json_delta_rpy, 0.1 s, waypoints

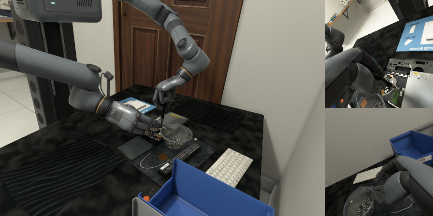R 542 -29 638, 30 81 -50, 94 -35 1, 8, tips 16 29 123, 25 64 125, 6 44 75, -13 40 67. L 485 127 622, 0 -7 -100, 65 76 -5, 8, tips 16 -34 123, 24 -58 124, 6 -59 124, -14 -43 56. Base. Camera 883 -468 960, -50 74 -44, 81 59 7

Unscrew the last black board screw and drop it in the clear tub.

{"right": {"position": {"x": -0.1, "y": -0.2, "z": 0.1}, "rotation": {"roll": 0.0, "pitch": -0.1, "yaw": 0.1}, "thumb": {"thumb_x": 0.1, "thumb_y": -0.1, "thumb_z": 0.5}, "index": {"index_x": 0.0, "index_y": -0.7, "index_z": 0.0}, "middle": {"middle_x": 0.0, "middle_y": 0.0, "middle_z": 0.1}, "ring": {"ring_x": -0.1, "ring_y": 0.0, "ring_z": 0.1}}, "left": {"position": {"x": 0.5, "y": -0.1, "z": -0.2}, "rotation": {"roll": -0.7, "pitch": 0.0, "yaw": -29.5}, "grip": 0.00, "thumb": {"thumb_x": 5.6, "thumb_y": -36.0, "thumb_z": -18.0}, "index": {"index_x": -1.5, "index_y": 18.5, "index_z": -8.6}, "middle": {"middle_x": 0.0, "middle_y": 19.9, "middle_z": -11.8}, "ring": {"ring_x": 0.1, "ring_y": 0.1, "ring_z": 0.2}}, "base": {"forward": 0.0, "left": 0.4, "turn_left": 0.0}}
